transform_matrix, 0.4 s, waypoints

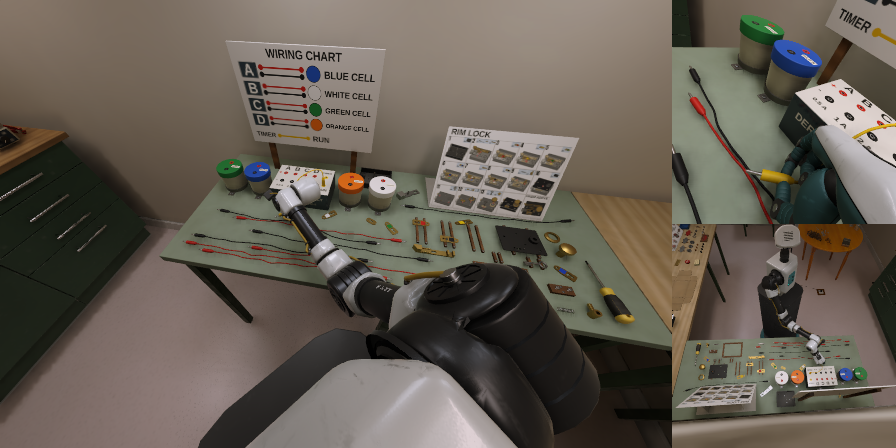R 619 -254 27, 8 26 -96, 95 -30 0, 0, tips 17 36 105, 19 55 108, 7 45 62, -10 42 56, -22 42 51. Base. Head -38 50. Camera 57 -51 657, 50 -39 -77, -61 -79 0
matrix: 0.292 0.953 0.082 0.619 0.917 -0.303 0.257 -0.254 0.270 0.000 -0.963 0.027; gripper: 0.000; thumb: 0.017 0.036 0.105; index: 0.019 0.055 0.108; middle: 0.007 0.045 0.062; ring: -0.010 0.042 0.056; little: -0.022 0.042 0.051
base: 0.000 0.000 0.000
head: -0.662 0.871

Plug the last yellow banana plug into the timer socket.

matrix: 0.142 0.983 0.118 0.622 0.977 -0.158 0.143 -0.262 0.159 0.096 -0.983 0.073; thumb: 0.019 0.051 0.097; index: 0.022 0.039 0.097; little: -0.021 0.041 0.051
